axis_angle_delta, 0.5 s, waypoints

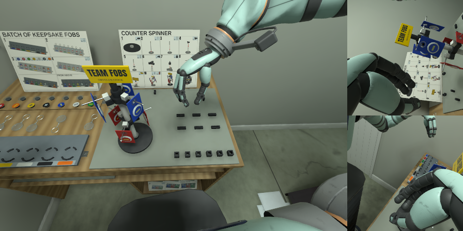R 320 -98 320, -38 6 -92, 8 100 3, 13, tips 13 27 105, 20 52 106, 5 52 106. L 332 365 311, 56 -20 -80, -30 85 -43, 14, tips 12 -26 105, 20 -53 106, 6 -53 105. Base. Head -10 48. Camera 109 -13 551, 60 -12 -79, -18 -98 1

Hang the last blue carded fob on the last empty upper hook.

right position: -0.9 -3.9 -0.9; rotation: -0.12 0.91 -0.39 8.1; gripper: 1.4; thumb: 0.0 0.0 0.0; middle: 0.0 0.0 0.0
left position: 0.0 0.0 0.0; rotation: 0.68 0.64 0.36 0.1; thumb: 0.0 0.0 0.0; index: 0.0 0.0 0.0; middle: 0.0 0.0 0.0
